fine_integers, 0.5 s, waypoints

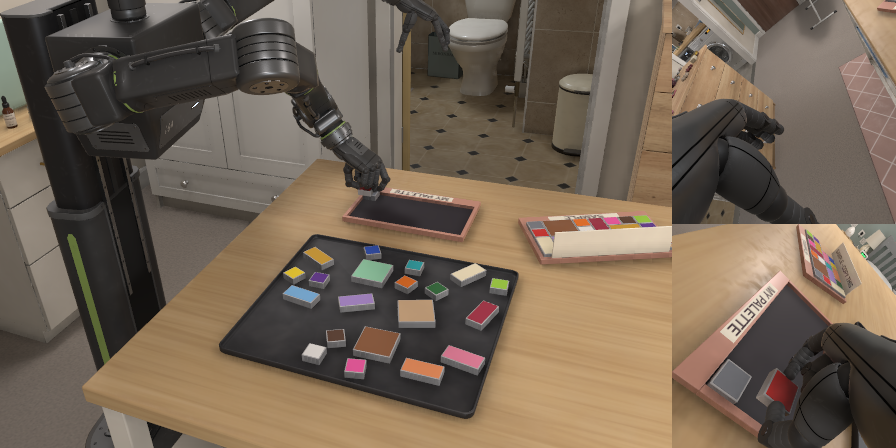R 469 51 888, 0 -1 -100, 98 -19 0, 13, tips 14 21 91, 15 57 92, 5 38 53, -9 36 47, -18 36 43. L 539 360 1091, 0 0 -100, -98 -20 0, 81, tips 13 10 103, 18 -89 104, 3 -90 105, -11 -90 102, -24 -88 86. Base. Camera 704 -1089 1496, -22 83 -50, 97 23 -5
46854,5137,88768,24166,19976,-62,1328,1442,2128,9053,1457,5670,9206,505,3762,5305,-864,3582,4676,-1836,3552,4264,53907,35973,109119,-24342,19821,65,8060,1265,1034,10330,1774,-8903,10426,335,-8953,10525,-1055,-9011,10210,-2366,-8789,8573,0,0,0

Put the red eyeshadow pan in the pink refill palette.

46843,5721,88040,24054,20114,67,0,1505,2741,8835,1566,4940,8934,504,3712,5375,-895,3518,4743,-1792,3511,4299,53841,36021,109152,-24337,19823,59,8060,1265,1034,10330,1774,-8903,10426,334,-8953,10525,-1055,-9011,10210,-2366,-8789,8573,-26,-46,6
